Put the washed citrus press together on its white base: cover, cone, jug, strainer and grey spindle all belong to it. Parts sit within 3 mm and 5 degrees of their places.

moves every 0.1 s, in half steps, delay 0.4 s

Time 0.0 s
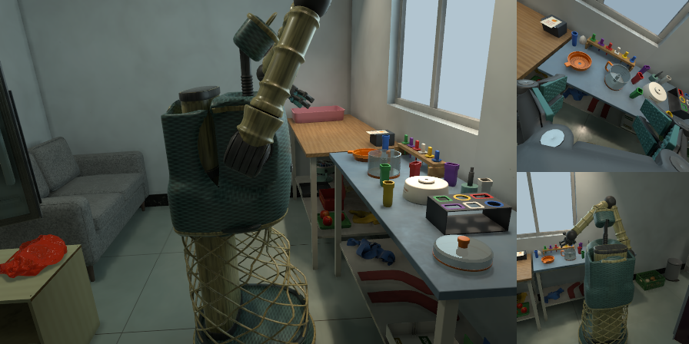C518 R552557654577564507517491402112e544463550

hold
B500500502
B500500507
B500500514
B500500521
B500500528
B500500534
R498500502 B500500541
B500500547
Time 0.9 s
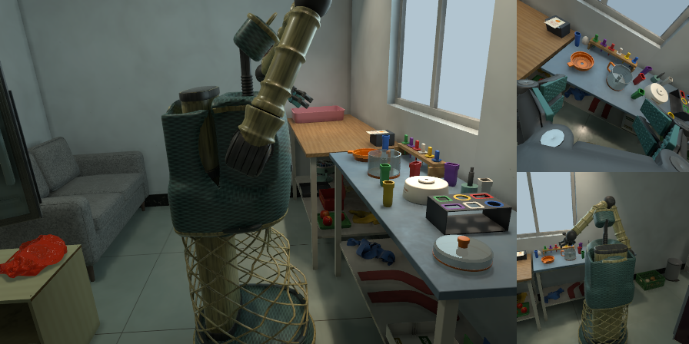C518 R549557657577564510520491403112e545463553

B500500553
B500500558
B500500564
B500500568
B500500572
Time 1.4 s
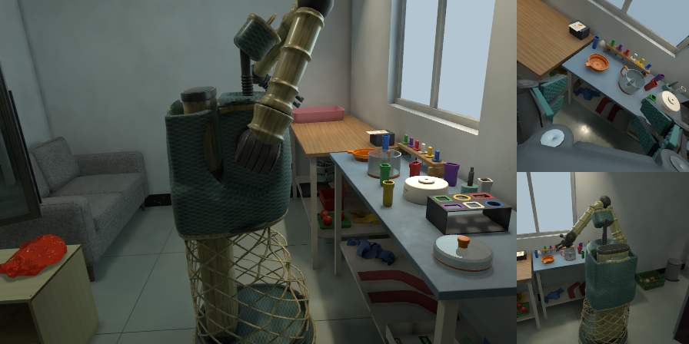C518 R537557668574564522536491407112e549463564

B500500576
B500500579
B500500581
B500500583
B500500585
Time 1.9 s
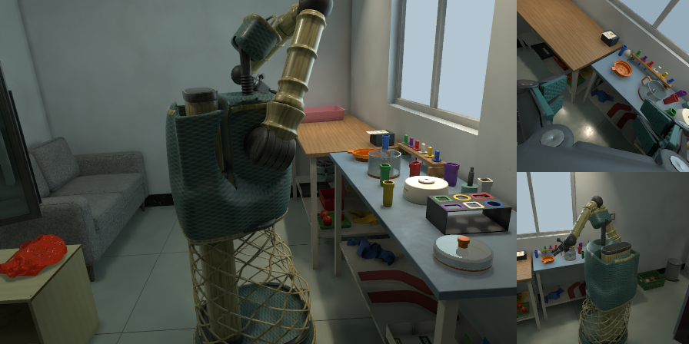C518 R513557680566564540558491419112e552463584

R498500500 B500500585
B500500586
B500500586
B500500585
B500500583
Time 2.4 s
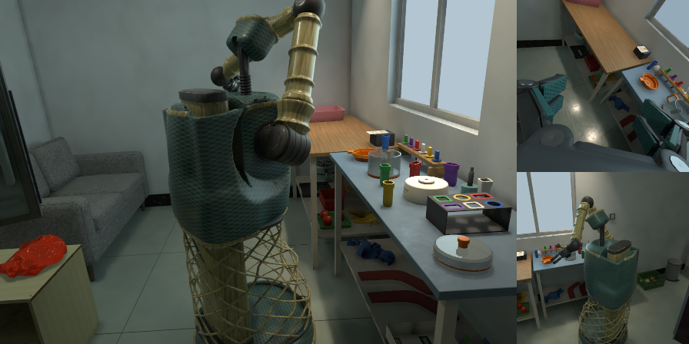C518 R482557687550564558580491441112e548463607

B500500580
B500500578
B500500575
B500500572
B500500568
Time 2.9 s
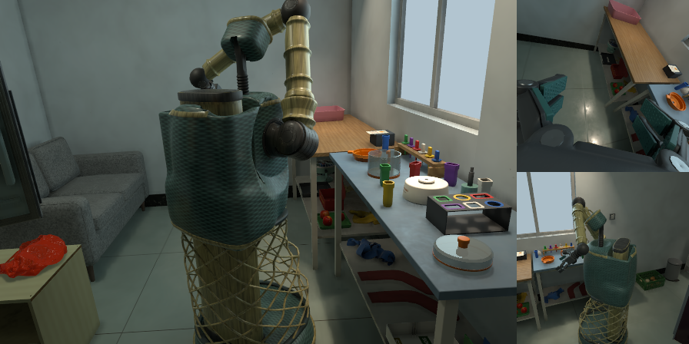C518 R449557684530564571594491469112e537463628

B500500562
B500500557
R502500502 B500500552
B500500546
B500500540
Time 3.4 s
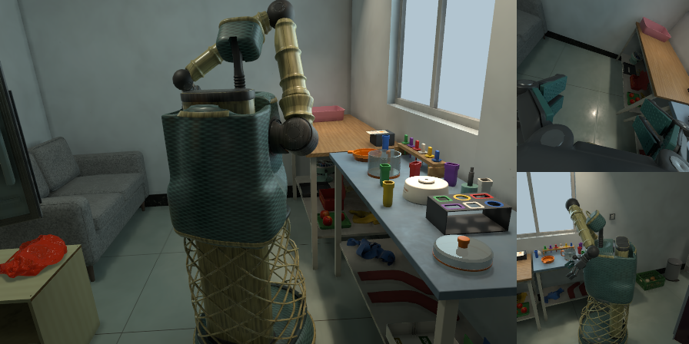C518 R424557673510563577599491494112e523463643

B500500534
B500500527
B500500520
B500500513
R502500500
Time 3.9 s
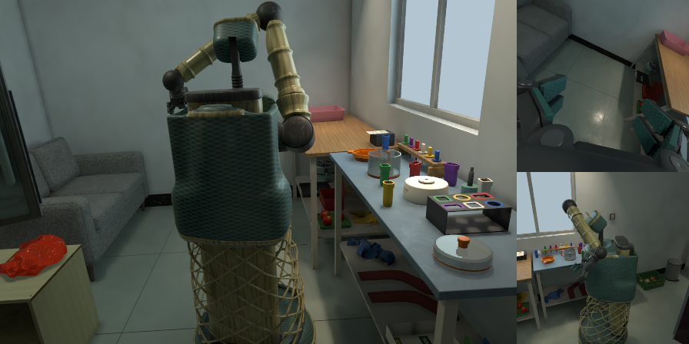C518 R410557664498563577599491511112e513463650

B505500501
B514500500
B526500500
B538500499
B548500499
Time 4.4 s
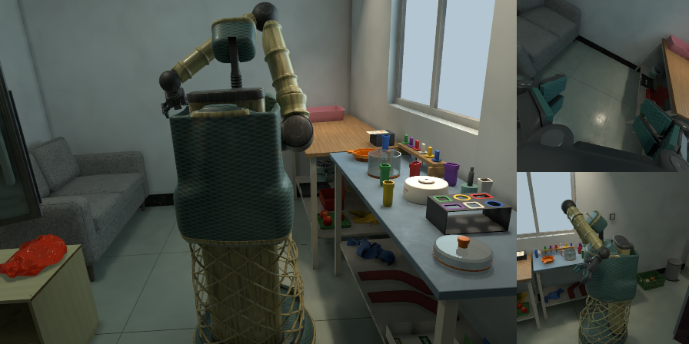C518 R407557661494563577598491515112e511463651

R500500504 B555500500
B561500500
B565500500
B566500499
B564500499
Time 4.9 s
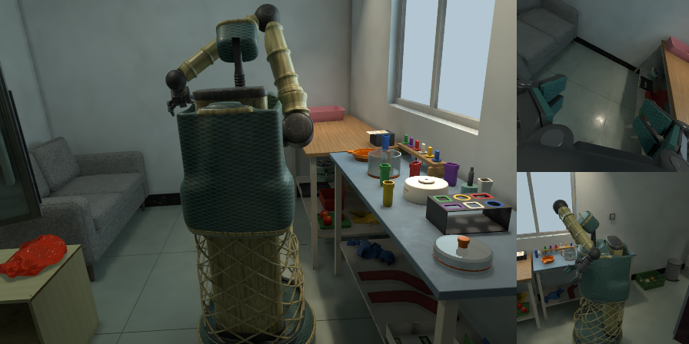C518 R411557683494563577598491515112e514463673

B560500500
B554500500
B546500500
B535500500
B523500500
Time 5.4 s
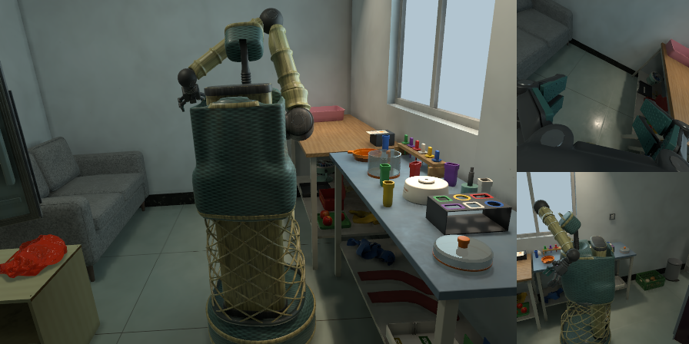C518 R416557714494564577598491515112e519463700

B511500500
B503500497
B500500491
B499500484
B499500477
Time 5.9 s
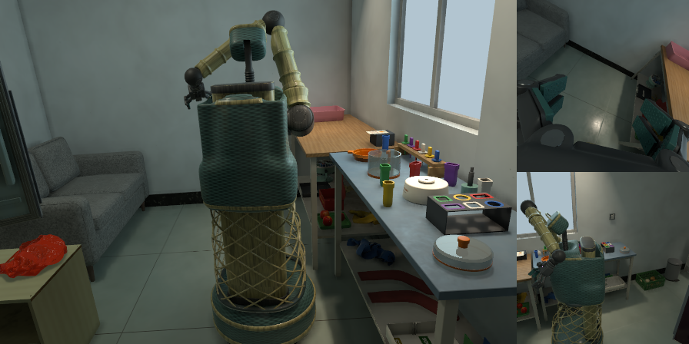C518 R419557733494564577598491515112e523463723

R502500500 B499500470
B500500463
B500500457
B500500450
B500500444
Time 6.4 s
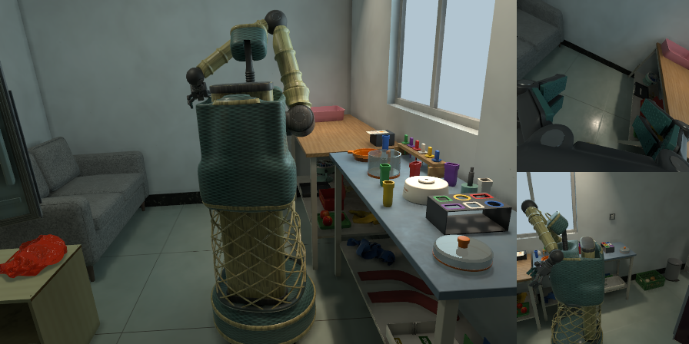C518 R424557737500564577599491508112e527463720

B500500439
B500500435
B500500431
R502500500 B500500426
B500500422
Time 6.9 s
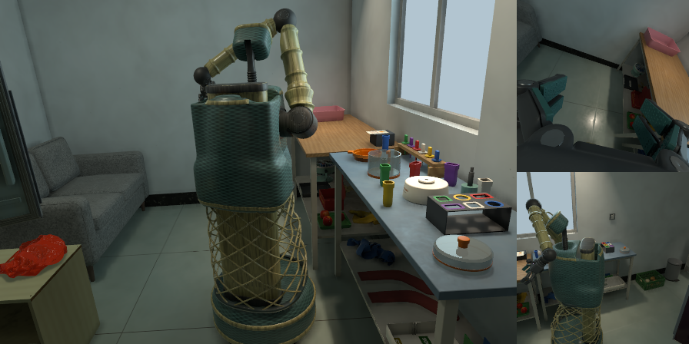C518 R441557748514564576599491489112e539463711

B500500420
B500500418
B500500416
B500500415
R500498500 B500500414
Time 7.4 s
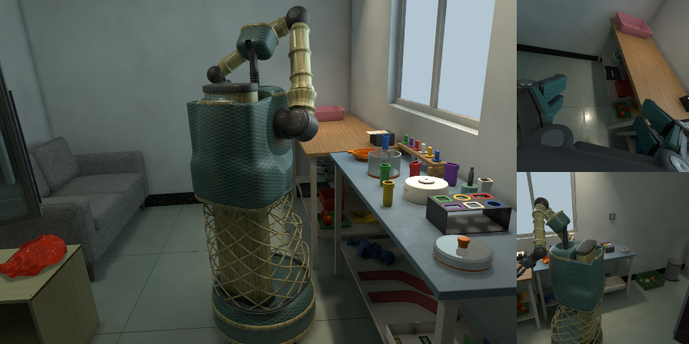C518 R469557757535564569592491462112e553463695

B500500415
B500500416
B500500417
B500500419
B500500423
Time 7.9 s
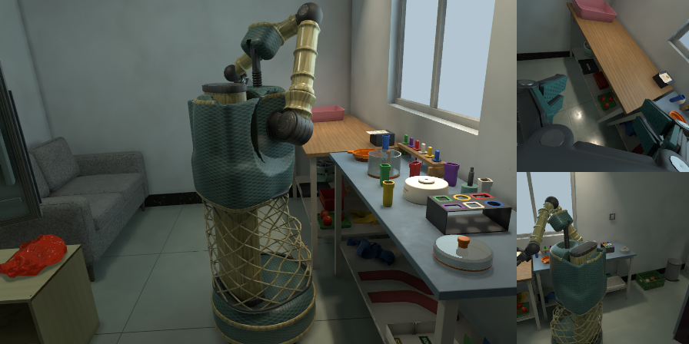C518 R502557758555564555576491435112e562463673

B500500426
B500500429
B500500434
B500500439
R498500502 B500500445
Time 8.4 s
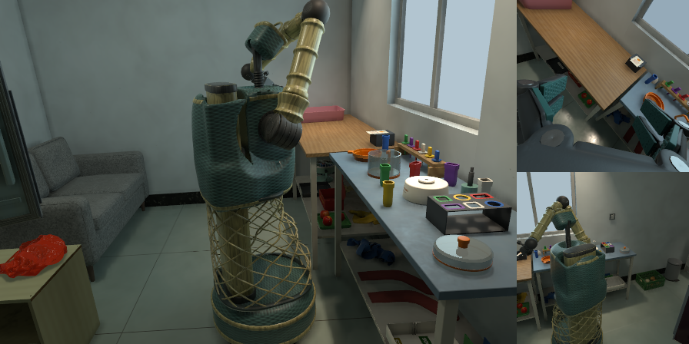C518 R531557749568564536553491416112e564463650

B500500451
B500500456
B500500463
B500500470
B500500477
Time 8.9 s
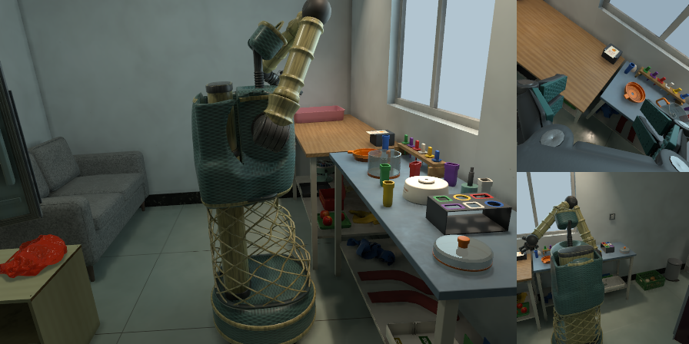C518 R551557737574564520534491406112e561463634

B500500483
R498500502 B500500491
hold
hold
hold
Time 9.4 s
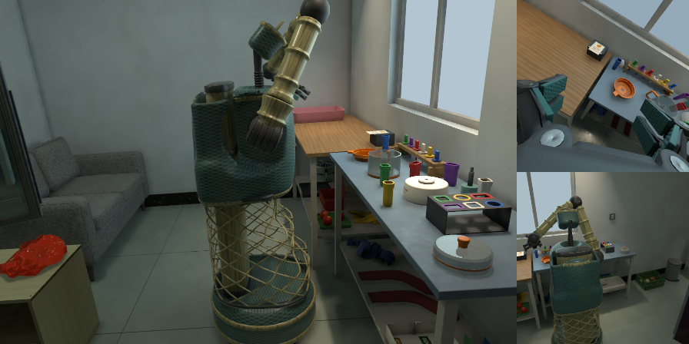C518 R559557730576564513524491403112e559463627

hold
R518504486500500500472
R540510472
R564516456
R578520444
R586522438500500502500
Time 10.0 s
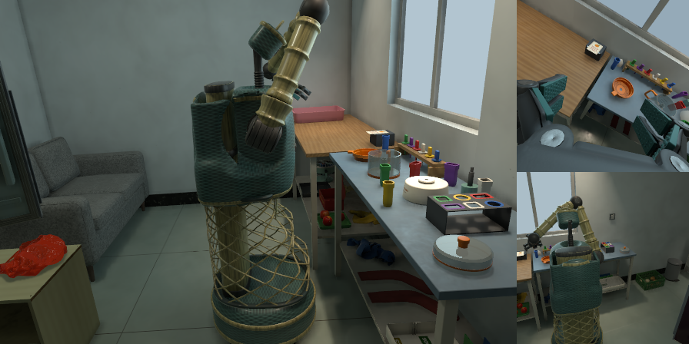C518 R560557730576563512523491403112e559463625

R586522434500502502500
R584522432500502502500
R582522430500502502500
R582522428502502504500e546532412
R582524426502504504500e544536410
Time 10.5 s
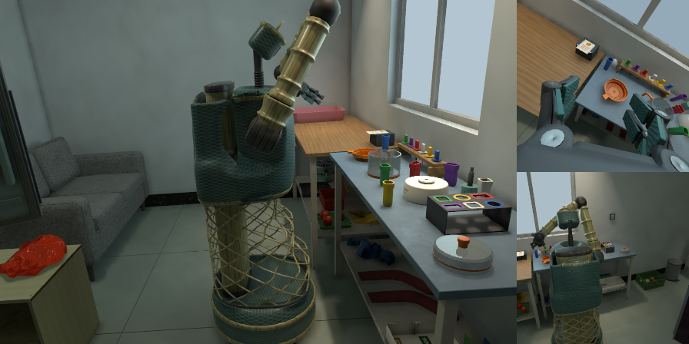C518 R578562716576564512523491403084e570467607

R580524426
R576524424500502502500
R574522422500502504500
R574522420500504504500
R574524420
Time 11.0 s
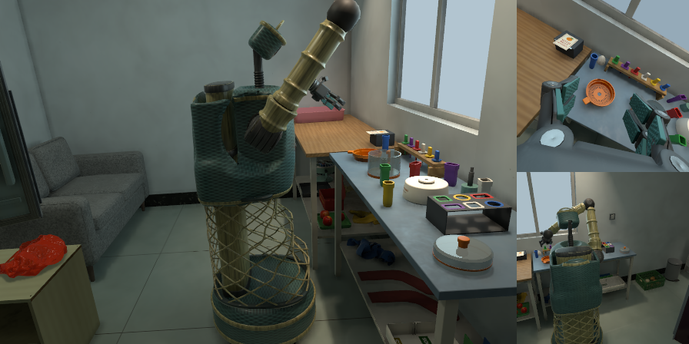C518 R599568699574566511521493403084e579473588

R570524420502502502500
R568522416502502504500
R566522412500504504500
R564524412500504502500e494550406
R562524414500502502500e490554406
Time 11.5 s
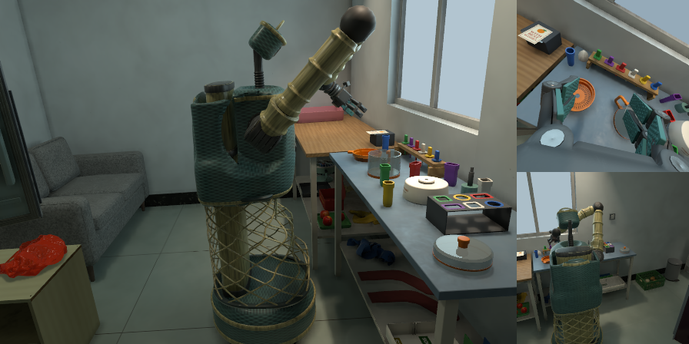C518 R619574677573568510519494402084e584483563

R560524410500502504500
R558522408502502504500
R556522410502504502500
R554524408500504502500
R552524406500502504500
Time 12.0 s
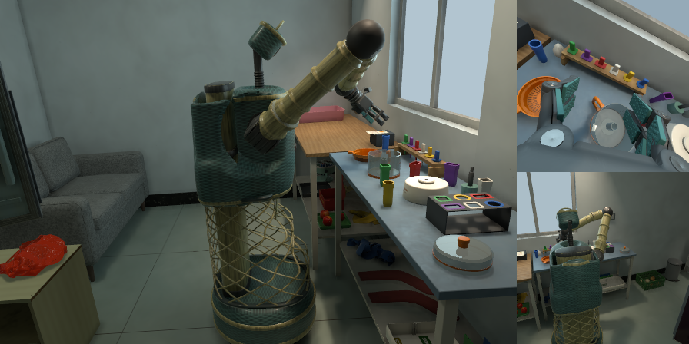C518 R638581651570571510518496402084e581500531

R550522404500502504500
R550522404502504502500
R548522404502504502500e462552436
R548524404500502504500e462552440
R548524404500502504500
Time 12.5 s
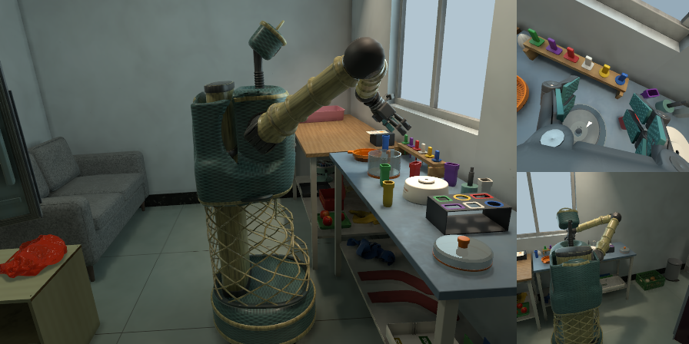C518 R653588626568573509516498401084e572513510

R550522404
R550520406500502502500
R548522404500502502500
R548524404502502502500
R548524408
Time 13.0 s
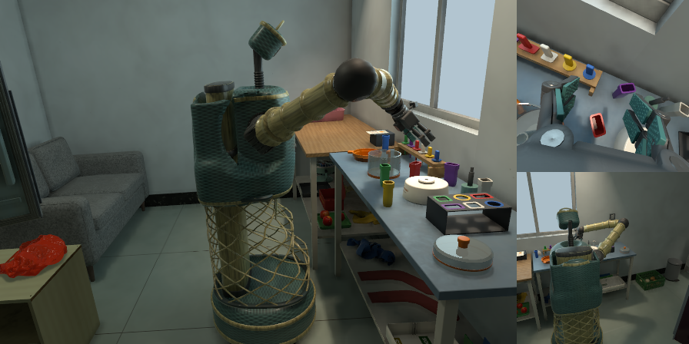C518 R666594599566575508514499401084e561525495

R544520416500502500500
R536514432
R526510448
R516506466
R508504482
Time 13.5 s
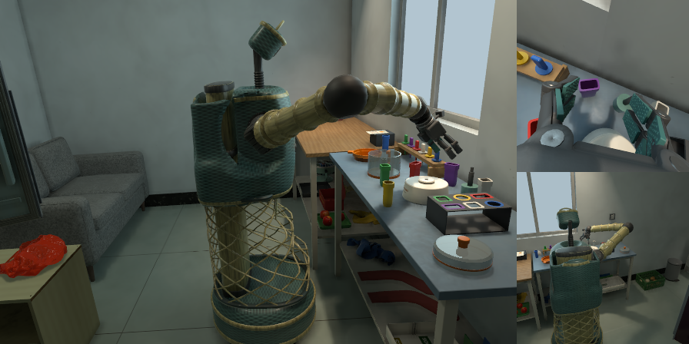C518 R678600573565576509513501401084e554534488

R504500496
hold
hold
hold
hold
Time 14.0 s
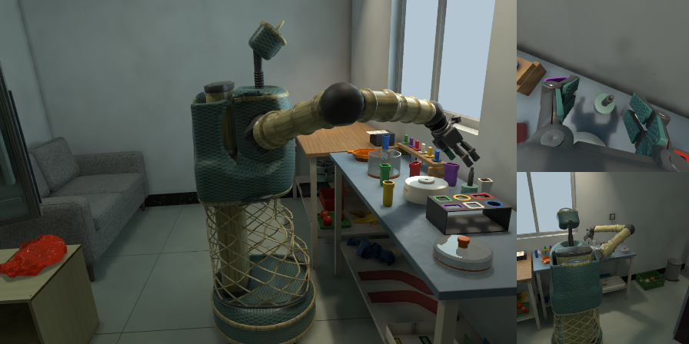C518 R684603562565576508512500401084e552537486

R512510494500500500461
R526522488
R534542484e524518506
R532554484e524522504
R520558490e522522504
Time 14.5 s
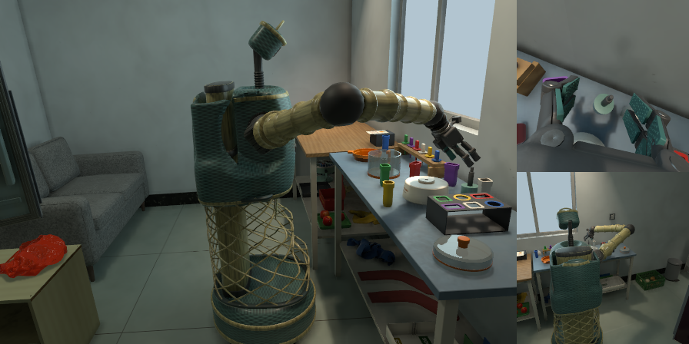C518 R684603562565576508512500401084e553537486

R508552496e516520502
R502542500
R498532500
R498516502
hold
